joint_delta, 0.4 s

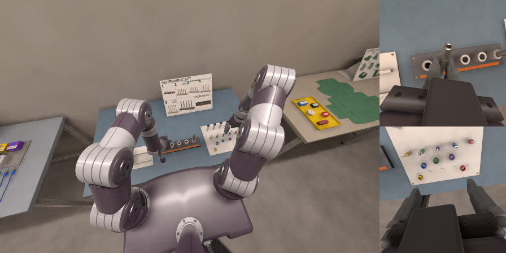R joints 33 27 29 102 0 23 -34, 358 -386 188, -1 0 -100, 2 -100 0, 94. L joints -22 33 47 107 1 -43 4, 410 48 116, 54 -21 -82, -31 -95 4, 15. Torso joints 852. Base. Camera 10 -17 886, 53 -12 -84, -23 -97 0

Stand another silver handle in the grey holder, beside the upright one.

R500504490507501499499500 L395564533451528295513485 T499 B500500500
